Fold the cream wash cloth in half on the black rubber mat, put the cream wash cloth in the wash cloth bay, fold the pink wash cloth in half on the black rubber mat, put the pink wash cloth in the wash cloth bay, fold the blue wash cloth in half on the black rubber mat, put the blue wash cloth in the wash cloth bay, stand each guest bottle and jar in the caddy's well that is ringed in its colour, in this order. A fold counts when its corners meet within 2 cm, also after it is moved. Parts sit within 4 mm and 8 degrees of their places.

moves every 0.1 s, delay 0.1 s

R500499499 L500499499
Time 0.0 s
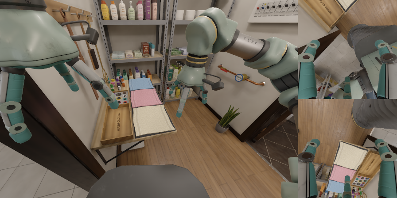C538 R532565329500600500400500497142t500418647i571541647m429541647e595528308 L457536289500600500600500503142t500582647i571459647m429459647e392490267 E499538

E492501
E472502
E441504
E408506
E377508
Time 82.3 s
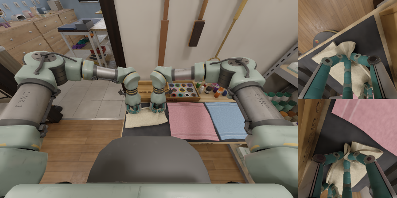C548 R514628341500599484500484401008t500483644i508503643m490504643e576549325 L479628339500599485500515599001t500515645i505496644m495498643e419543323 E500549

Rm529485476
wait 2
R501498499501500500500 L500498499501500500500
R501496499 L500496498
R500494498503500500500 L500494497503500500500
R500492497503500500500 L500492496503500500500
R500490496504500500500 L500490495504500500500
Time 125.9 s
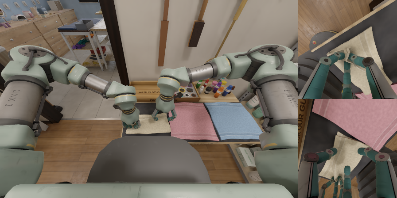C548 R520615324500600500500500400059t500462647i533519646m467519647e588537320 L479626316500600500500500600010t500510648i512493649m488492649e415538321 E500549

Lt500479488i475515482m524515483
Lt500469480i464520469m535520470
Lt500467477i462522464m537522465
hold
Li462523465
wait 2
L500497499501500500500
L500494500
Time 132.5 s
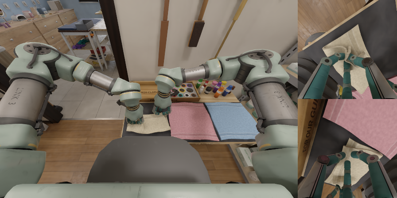C548 R519621334500600500500500400015t500488647i515509647m485508647e585542322 L483624321500600505500495600006t500508647i510493648m490492648e420537322 E500549

R500507501t500505500i496497500m505498500 L500500499
R500506500t500505500i496498500m505498500 L500500499499500500500
R500506499t500505500i496498500m505498500 L500501499499500500500
R500506499i495498500m505497500 L500502499498500500500
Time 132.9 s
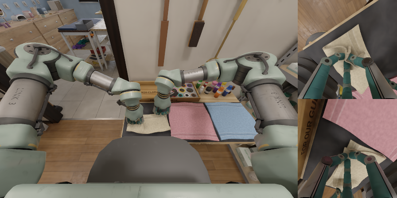C548 R519624335500600500500500400004t500494647i510506647m490506647e585543322 L483624321500600504500496600006t500508647i510493648m490492648e420537322 E500549

R500506499i495497500m505497500 L500504500
R500506499i495497499m505496499 L500505500498500500500
R500505499t500503498i497498498m504497498 L500505499
R500505499t500514493i486491491m515491490 L500504499499500500500
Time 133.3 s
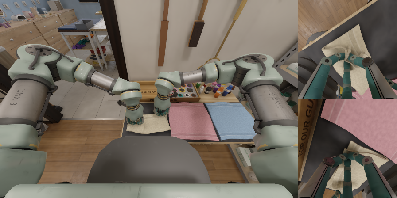C548 R519626335500600500500500400000t500494648i508505648m493505648e584545322 L484626321500600502500498600006t500508647i510493648m490492648e420539322 E500549

R500504499t500524485i474485479m527484478 L500504498499500500500
R500503499t500531477i466480467m535479465 L499503499
Rm534479466
hold
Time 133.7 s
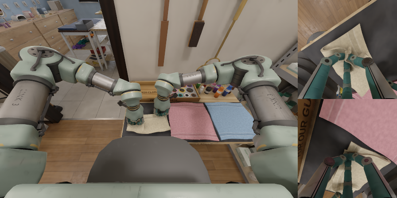C548 R519628335500600500500500400000t500496647i505505646m495505647e584546323 L484627321500600501500499600006t500508647i510493648m490493648e420539323 E500549

R500500499t500529478m533479467
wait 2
R501500499
hold
R503500499
R504499499
R505499498
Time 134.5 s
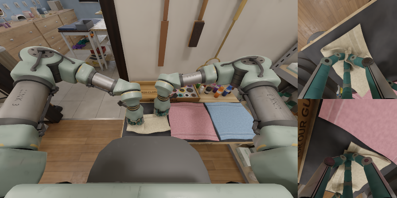C548 R519628335500600500500500400000t500497647i505505646m495505647e585546322 L484627321500600500500500600006t500508647i510493648m490493648e420540323 E500549

R506499498
R506500498
R507500499
R507500499
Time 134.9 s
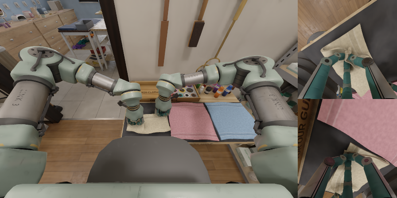C548 R521628335500600500500500400000t500497647i505505646m495505647e586546322 L484627321500600500500500600006t500508647i510493648m490493648e420540323 E500549

R507499499
R507499499i468480469
R507500498
R506500498
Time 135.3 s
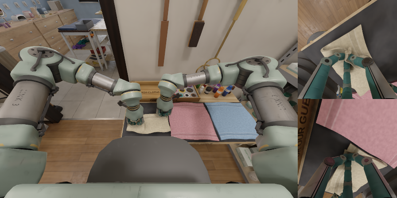C548 R523628335500600500500500400000t500497647i505505646m495505647e588546321 L484627321500600500500500600006t500508647i510493648m490493648e420540323 E500549

R506500498
R506499499
R506499499
R505500499 L500501499
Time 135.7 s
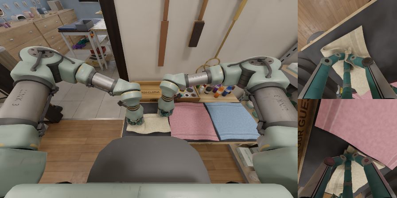C548 R525628335500600500500500400000t500497647i505505646m495505647e590546321 L484627321500600500500500600006t500508647i510493648m490493648e420540323 E500549

hold
R502500499
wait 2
L500499499
L500497499
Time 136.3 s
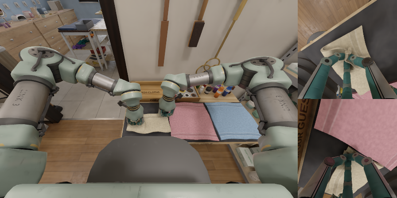C548 R526628335500600500500500400000t500497647i505505646m495505647e591546320 L484627321500600500500500600006t500508647i510493648m490493648e420540323 E500549

L500494500
L500493500
L500491500
L500490499
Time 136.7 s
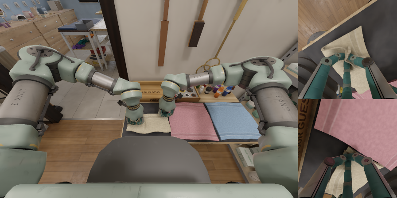C548 R526628335500600500500500400000t500497647i505505646m495505647e591546320 L484625321500600500500500600006t500508647i510493648m490492648e420538322 E500549

L500489499
L501489499
L501490500
L501492500e501493499
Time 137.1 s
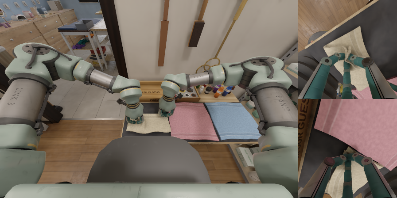C548 R526628335500600500500500400000t500497647i505505646m495505647e591546320 L484622321500600501500499600006t500508647i510493648m490492648e419536322 E500549

hold
L500497499
hold
hold
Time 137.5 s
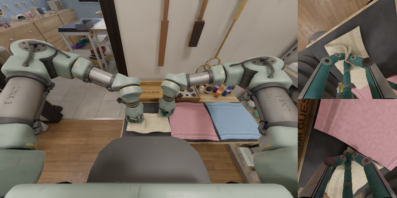C548 R526627335500600500500500400000t500497647i505505646m495505647e591545320 L484621321500600500500500600006t500508647i510493648m490492648e419535322 E500549

hold
Lt500473481i466520470m532520471
Lt500494492i486509487m513509487
Lt500519498i511495497m489495497
Lt500526500i521489499m479489499
Lt500529501i523486500m477487501
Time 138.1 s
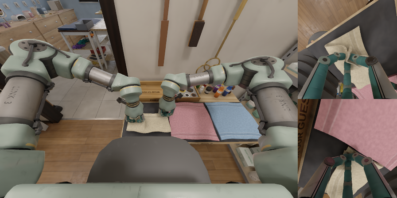C548 R526627335500600500500500400000t500497647i505505646m495505647e591545320 L484621321500600500500500600024t500522645i517491645m483490645e419534322 E500549

Lt500516501i516490501m484491502
Lt500505500i506496500m494497500
Lt500499500m499500500
hold
hold
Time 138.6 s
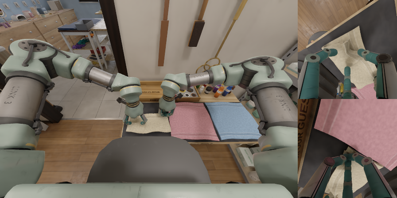C548 R526627335500600500500500400000t500497647i505505646m495505647e591545320 L484621321500600500500500600057t500537646i532482646m468482646e419534322 E500549

L500496499
L500493500t500501500i501500500m499499500
L500489500
L499487500i501499500
L498486500t500501500
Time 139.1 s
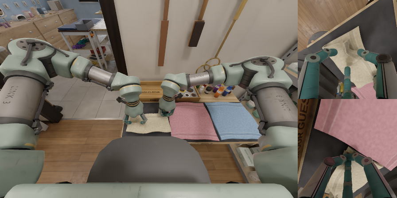C548 R526627335500600500500500400000t500497647i505505646m495505647e591545320 L484619321500600501500499600059t500537646i532482646m468481646e419533321 E500549

L497485501
L495485502
L494485502
L492486502
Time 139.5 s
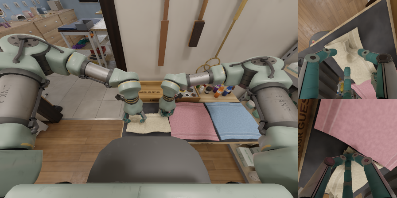C548 R526627335500600500500500400000t500497647i505505646m495505647e591545320 L483615322500600501500499600060t500538646i533481646m467481646e417530320 E500549

L492487501
L492489501
L493492501
L495495501
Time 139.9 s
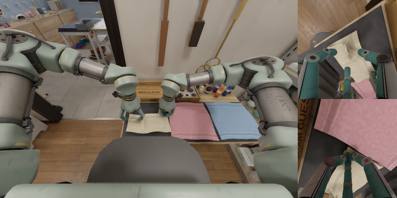C548 R526627335500600500500500400000t500497647i505505646m495505647e591545320 L480611323500600501500499600060t500538646i533481646m467481646e414528318 E500549

L497497500
hold
hold
hold
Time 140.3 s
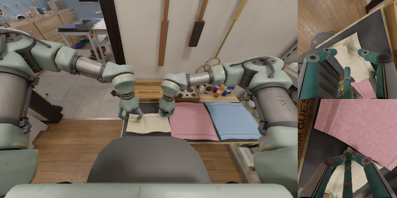C548 R526627335500600500500500400000t500497647i505505646m495505647e591545320 L479611323500600500500500600060t500538646i533481646m467481646e413527318 E500549

L501499498501500500500
L501500497503500500500t500496499i495503499m506503499
L501501496506500500500t500498500i498501500m502501500
L501502495507500500500t500494499i493504499m508504499
L501502495509500500500t500499501i500500501m500500501
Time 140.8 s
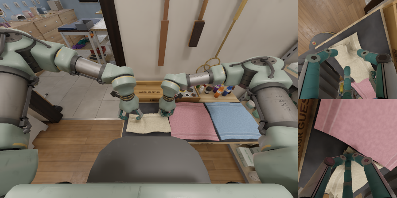C548 R526627335500600500500500400000t500497647i505505646m495505647e591545320 L479611322500600505500495600053t500535646i530483646m471483646e414527318 E500549

L502502495509500500500t500495499i493504498m507504498
L502503494510500500500t500500501i501500501m499499501
L502504494510500500500t500495499i494504499m506504499
L501504494510500500500t500500501i501499501m498499501
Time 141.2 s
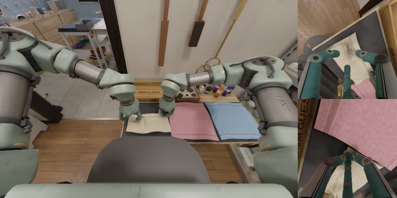C548 R526627335500600500500500400000t500497647i505505646m495505647e591545320 L480612321500599515500485599046t500532646i527485646m474485646e416527319 E500549

L501505495510500500500t500496499i495503499m505503499
L501505495510500500500t500500501i501499501m498499501e511500504
L502506495510500500500m499500500e513500505
L501506496509500500500i502499501m498499501
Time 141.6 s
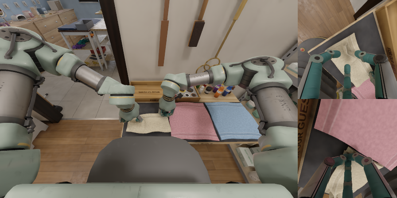C548 R526627335500600500500500400000t500497647i505505646m495505647e591545320 L480614320500597526500474597043t500530647i525485646m475486646e419527320 E500549

L501507497509500500500
L500508497508500500500
L500509498507500500500
L500510499506500500500
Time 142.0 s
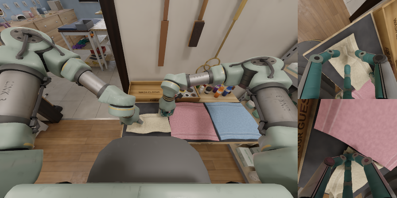C548 R526628335500600500500500400000t500497647i505505646m495505647e591546320 L480617320500594534500466594044t500530647i526485646m474485647e423528321 E500549

L501511500505500500500
L501511501505500500500
L501510502504500500500
L500507503503500500500
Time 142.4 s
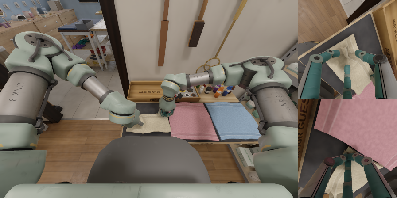C548 R526628335500600500500500400000t500497647i505505646m495505647e591546320 L480621321500592539500461592044t500530647i526485646m474485647e425531323 E500549

L500504504
L499501506
L500499508
L499498509
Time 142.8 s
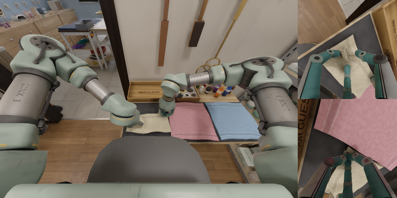C548 R526628335500600500500500400000t500497647i505505646m495505647e591546320 L480622322500591540500460591044t500530647i526485646m474485647e425532323 E500549

L499498510
L499499510
L499500509
L499501508
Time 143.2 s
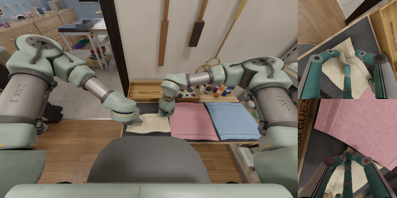C548 R526628335500600500500500400000t500497647i505505646m495505647e591546320 L480622326500591540500460591044t500530647i526485646m474485647e423532323 E500549

L498502508
L498502507e496499499
L498502506e497500499
L499502506
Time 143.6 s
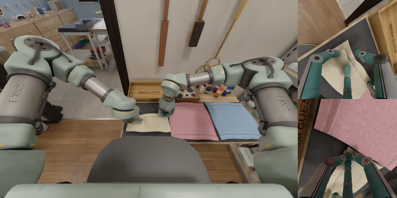C548 R526628335500600500500500400000t500497647i505505646m495505647e591546320 L479623328500591540500460591044t500530647i526485646m474485647e422532322 E500549

L499502505
L499502504
L499502503
L499501503
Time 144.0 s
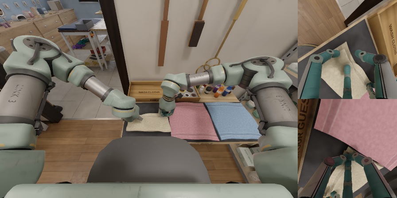C548 R526628335500600500500500400000t500497647i505505646m495505647e591545320 L479624330500591540500460591044t500530647i526485646m474485647e421533322 E500549

L499501503
L499501502
L499501501
hold
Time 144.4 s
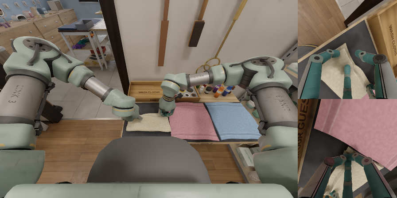C548 R526628335500600500500500400000t500497647i505505646m495505647e591545320 L478624331500591540500460591044t500530647i526485646m474485647e421533322 E500549

hold
L500499500
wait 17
R500497499 L500497498499500500500m499499500
R500495499 L500495497497500500500t500501500i501499500
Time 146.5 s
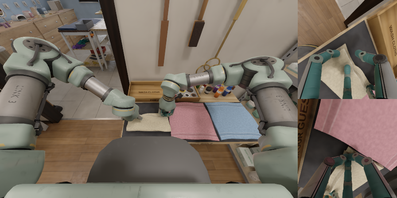C548 R526628335500600500500500400000t500497647i505505646m495505647e591545320 L478624331500592540500460592044t500530647i526485646m474485647e421534322 E500549

R500492499t500521485i475484478m526483477 L500492497495500500500m498499500
R500490499t500507495i489492493m511492492 L500491496494500500500t500502500i502499500m498499500
R500488499t500492500i504501500m496500499 L499489497493500500500
R500487499t500495500i503500501m497500500 L499488497492500500500t500502500i503499500m498499500
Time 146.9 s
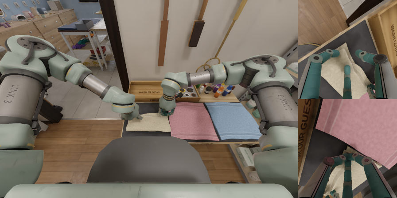C548 R526625334500600500500500400000t500494647i507504646m494504647e591544320 L478622330500594535500465594048t500532647i527484646m472484647e419532321 E500549

R499486498t500490500i507504500m492504500 L499487498491500500500i502499500
R499485498t500496500i503502500m496502500e497489500 L500487498490500500500t500503500i503498500m498499500
R498484498t500491500i508505500m492505500 L500486499490500500500
R498484498t500497500i503502500m497502500 L500487500489500500500t500503500i502499500m498499500
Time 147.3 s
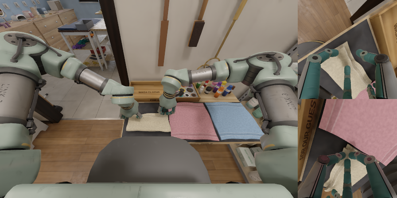C548 R525621334500600500500500400012t500486647i512507646m488507646e591540320 L478619330500597525500475597053t500535647i530483647m470483647e416529319 E500549

R497485497t500491500i508505500m492504500 L500487500490500500500
R496485497t500497500i504502500m497502500 L500488501490500500500t500502500i502499500m498499500
R496487496t500492500i508504500m492504500 L500489501491500500500
R496488496t500497500i504502500m497502500 L500490501492500500500m498499500
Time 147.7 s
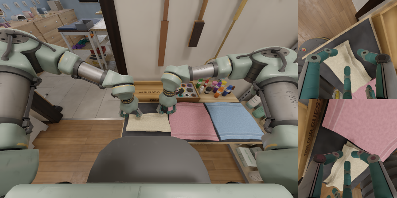C548 R524617334500600500500500400026t500479647i518511646m482510646e590538319 L478615330500599514500486599058t500537647i532482647m468482647e414527318 E500549

R496490496t500493500i506503500m494504500 L500492501493500500500t500501500
R497491497t500496500 L500494501494500500500e500497499
Ri503502500m497502500
L500497500
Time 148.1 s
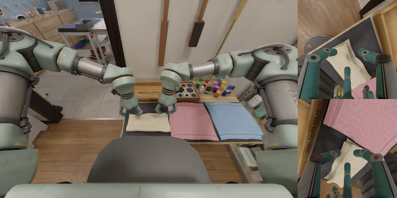C548 R523614333500600500500500400039t500472647i524513646m476514646e590536319 L478614330500600507500493600059t500538647i532481647m467481647e414526318 E500549

hold
hold
hold
R500500499t500505500i497498500m503498500 L499500499499500500500t500498500i499501500m502501500
R500502500i496498500m504497500 L499502500498500500500t500496500i497501500m503502500
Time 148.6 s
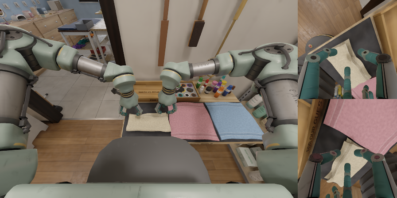C548 R523614333500600500500500400039t500473647i524514646m476514646e590536319 L478613330500600507500493600059t500538647i532481647m467481647e414525318 E500549

R501504500t500505500 L498504500496500500500t500493498i492505498m508505498
R501506500t500505500i496498500m504498500 L498506500495500500500t500496500i497501500m503502500
R502507500t500505500i496498500m504498500 L498507500494500500500t500494498i494504498m507504498
R502508501t500505500i496498500m504498500 L498507500494500500500t500488497i487508495m514508495
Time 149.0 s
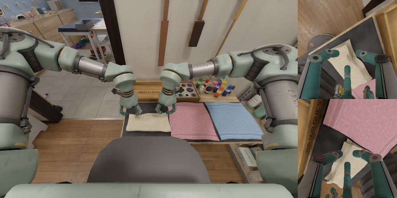C548 R524616333500600500500500400027t500480647i519511646m481511646e590537320 L477615330500600502500498600047t500532646i527484646m473484646e414527318 E500549

R502508501t500505500i496498500m504498500 L498508501494500500500t500498500i498501500m503501500
R502509501t500505500i496498500m504498500 L498508501494500500500t500492498i490506497m510506497
R502509500t500505500i496498500m504498500 L498509500494500500500t500503502i504498503m496497503
R502510500t500505500i496498500m504497500 L498509500494500500500t500496499i495503499m505503499
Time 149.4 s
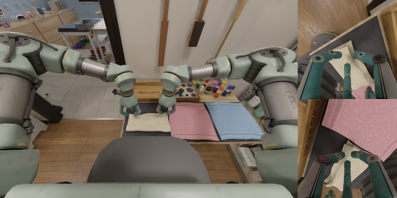C548 R524619334500600500500500400016t500486647i515509646m486509647e590539320 L476618331500600495500505600028t500524644i519489644m482490644e414530319 E500549

R502510500t500505500i496497500m504497500 L498509500495500500500t500502502i504498503m495497503
R501510500t500505500i496497500m504497500 L498509500496500500500t500496499i495503498m505503498
R501509500t500505500i496497500m505497500 L499509500t500502502i503498502m496498502
R500509499t500505500i496498500m505498500 L499509499t500502501
